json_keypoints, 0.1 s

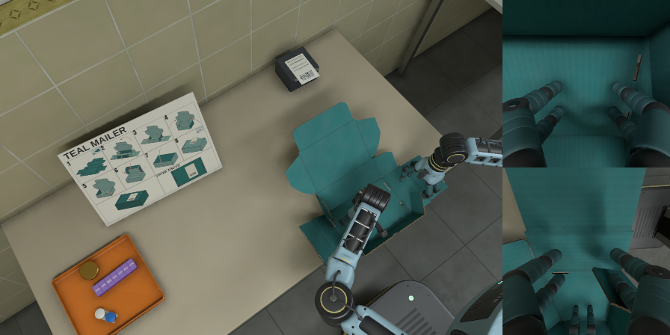R 449 -171 48, 1 21 -98, -100 4 0, 58, tips 18 -37 131, 19 37 131, -19 38 131, -19 -37 131. L 468 49 17, 0 0 -100, 5 100 0, 58, tips 19 38 131, 19 -37 131, -19 -37 131, -19 36 131. Base. Camera 344 538 1331, 33 -23 -92, -58 -81 -1
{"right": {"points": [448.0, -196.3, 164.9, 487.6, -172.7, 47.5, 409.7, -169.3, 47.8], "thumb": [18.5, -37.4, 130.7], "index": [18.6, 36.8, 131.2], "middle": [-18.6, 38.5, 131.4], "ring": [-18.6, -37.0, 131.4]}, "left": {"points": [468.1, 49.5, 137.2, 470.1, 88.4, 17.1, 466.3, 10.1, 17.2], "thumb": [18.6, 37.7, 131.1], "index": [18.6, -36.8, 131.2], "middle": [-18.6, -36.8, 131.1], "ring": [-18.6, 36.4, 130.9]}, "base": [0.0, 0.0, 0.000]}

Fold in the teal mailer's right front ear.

{"right": {"points": [454.3, -163.5, 171.4, 492.2, -140.1, 53.4, 414.5, -136.8, 54.7], "index": [18.6, 37.1, 131.4], "middle": [-18.6, 36.5, 130.4], "ring": [-18.6, -36.9, 131.5]}, "left": {"points": [467.4, 49.5, 125.5, 469.1, 80.8, 5.4, 466.1, 17.5, 5.7], "thumb": [18.6, 31.7, 131.1], "index": [18.6, -37.3, 132.0], "middle": [-18.6, -38.6, 131.1], "ring": [-18.6, 37.1, 131.0]}, "base": [0.1, -0.2, 0.000]}
